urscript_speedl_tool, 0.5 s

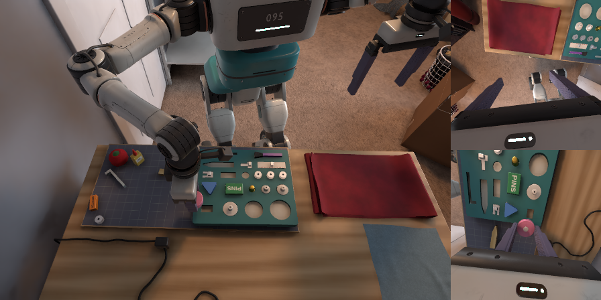R -85 620 268, 0 100 0, -1 0 -100, 47. L 393 452 510, 0 100 0, -97 0 -23, 128. Camera 702, 0 83 56, 100 0 0

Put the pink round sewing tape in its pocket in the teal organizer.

speedl(in_tool([0.274, 0.016, 0.004, 0.00, 0.00, 0.00]), a=5) # right
rq_move(173) # right
speedl(in_tool([0.000, 0.000, 0.000, 0.00, 0.00, 0.00]), a=5) # left
rq_move(0) # left
